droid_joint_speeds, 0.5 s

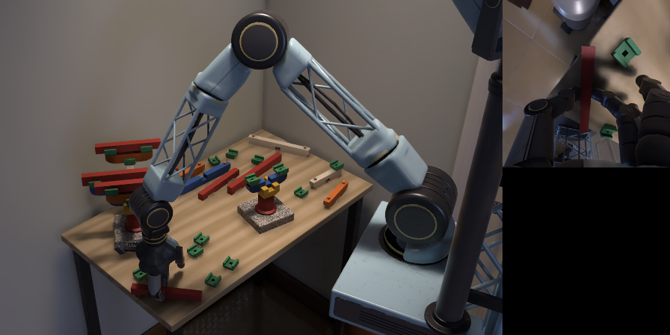R joints -3 45 23 112 -41 33 127, 631 199 33, 2 -8 -100, 34 -94 8, 13, tips 0 -20 175, 30 95 176, 0 16 177, -30 95 177. Torso joints 469. Camera -102 1186 1226, 36 -74 -56, -89 -45 1

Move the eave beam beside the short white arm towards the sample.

[-0.01, 0.02, -0.02, 0.00, -0.01, -0.02, 0.01, 1.00, 0.000, 0.000, 0.000, 0.000, 0.000, 0.000, 0.000, 0.000, 0.000, 0.000, 0.000, 0.000, 0.000]
